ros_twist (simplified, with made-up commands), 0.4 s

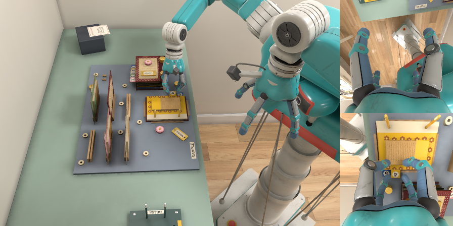R 222 -460 68, 21 26 -94, 15 -96 -23, 40, tips 0 -26 123, 27 0 123, 0 27 123, -27 0 123. L 353 -36 397, 0 0 -100, 0 -100 0, 126, tips 0 73 123, 73 0 123, 0 -73 123, -73 0 123. Base. Camera 804 142 883, -45 -48 -75, -75 66 3

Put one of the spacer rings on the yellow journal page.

right_twist: {linear: {x: 0.018, y: -0.155, z: 0.094}, angular: {x: -0.10, y: 0.10, z: -0.07}}
right_gripper: {position: 0.015}
right_thumb: {thumb_x: 0.000, thumb_y: 0.026, thumb_z: -0.012}
right_index: {index_x: -0.033, index_y: 0.000, index_z: -0.017}
right_middle: {middle_x: 0.000, middle_y: -0.033, middle_z: -0.017}
right_ring: {ring_x: 0.033, ring_y: 0.000, ring_z: -0.017}
left_twist: {linear: {x: 0.000, y: 0.000, z: 0.000}, angular: {x: 0.00, y: 0.00, z: 0.00}}
left_gripper: {position: 0.126}
left_thumb: {thumb_x: 0.000, thumb_y: 0.000, thumb_z: 0.000}
left_index: {index_x: 0.000, index_y: 0.000, index_z: 0.000}
left_middle: {middle_x: 0.000, middle_y: 0.000, middle_z: 0.000}
left_ring: {ring_x: 0.000, ring_y: 0.000, ring_z: 0.000}
cmd_vel: {linear: {x: 0.000, y: 0.000}, angular: {z: 0.000}}
